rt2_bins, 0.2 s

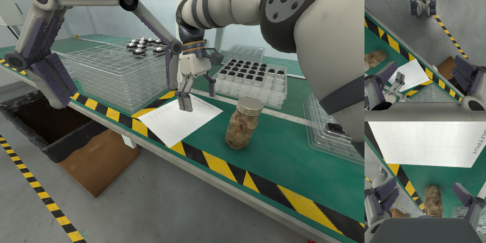R 512 -168 105, -28 -11 -95, 50 -86 -4, 120. L 343 17 257, 0 0 -100, 0 100 0, 120. Camera 166 -20 347, 73 -18 -65, -24 -97 0

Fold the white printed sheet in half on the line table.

0 137 141 128 131 117 133 0 128 128 128 128 128 128 0
